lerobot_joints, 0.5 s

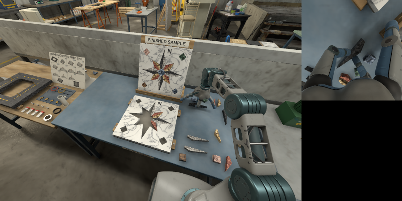R joints 50 -69 52 55 1 73 20, 655 32 52, 0 0 -100, 100 -4 0, 12, tips 0 -16 157, 115 0 146, 0 14 157, -115 0 145. Torso joints 561. Base. Camera 16 187 692, 65 21 -73, 30 -95 0
{"j1.pos": 50.1, "j2.pos": -68.5, "j3.pos": 52.3, "j4.pos": 55.0, "j5.pos": 0.9, "j6.pos": 72.7, "j7.pos": 19.6, "grip.pos": 7, "thumb_x.pos": 0.0, "thumb_y.pos": -16.4, "thumb_z.pos": 156.6, "index_x.pos": 115.1, "index_y.pos": 0.0, "index_z.pos": 145.5, "middle_x.pos": 0.0, "middle_y.pos": 14.2, "middle_z.pos": 157.0, "ring_x.pos": -114.9, "ring_y.pos": 0.0, "ring_z.pos": 145.0, "t1.pos": 560.6, "forward.pos": 0.0, "left.pos": 0.0, "turn_left.pos": 0.0}

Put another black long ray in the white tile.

{"j1.pos": 47.1, "j2.pos": -76.5, "j3.pos": 48.8, "j4.pos": 55.4, "j5.pos": 0.7, "j6.pos": 76.1, "j7.pos": 5.3, "grip.pos": 0, "thumb_x.pos": 0.0, "thumb_y.pos": -8.4, "thumb_z.pos": 152.5, "index_x.pos": 103.1, "index_y.pos": 0.0, "index_z.pos": 153.3, "middle_x.pos": 0.0, "middle_y.pos": -0.2, "middle_z.pos": 149.6, "ring_x.pos": -101.9, "ring_y.pos": 0.0, "ring_z.pos": 153.3, "t1.pos": 561.6, "forward.pos": 0.2, "left.pos": 0.0, "turn_left.pos": 0.0}
